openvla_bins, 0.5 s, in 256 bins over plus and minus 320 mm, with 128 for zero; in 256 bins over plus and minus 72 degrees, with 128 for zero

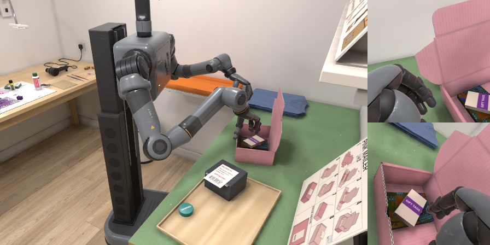R 270 48 1200, -2 90 44, 83 -23 50, 96, tips 17 -12 122, 29 103 125, 6 106 125, -13 40 66. L 293 -118 1391, -1 100 7, -97 -3 24, 26, tips 17 -25 124, 25 -68 125, 6 -68 125, -13 -40 67. Base. Camera 741, 1 -87 -49

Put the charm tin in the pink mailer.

94 149 90 121 126 130 255 128 128 128 128 128 128 128 128 128 128 128 128 128 128 128 128 128 128 70 128 128 128 128 128 128 128 128 128 128 128 128 128 128 128
